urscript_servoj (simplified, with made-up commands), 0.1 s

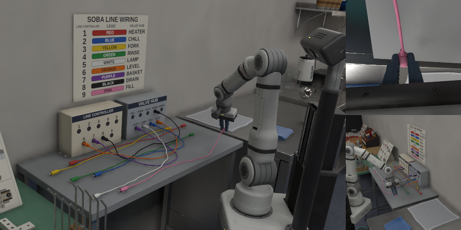R joints 72 0 127 -28 39 65, 131 -420 74, -18 -37 -91, 89 -46 0, 12. Torso joints 370. Base. Camera 436 1271 681, -3 -95 -32, -100 0 9
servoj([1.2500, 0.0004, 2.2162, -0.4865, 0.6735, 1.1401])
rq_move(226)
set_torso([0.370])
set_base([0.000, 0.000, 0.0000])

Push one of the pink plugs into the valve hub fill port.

servoj([1.1389, -0.0591, 2.2047, -0.4329, 0.7159, 1.0280])
rq_move(255)
set_base([0.000, 0.000, 0.0005])
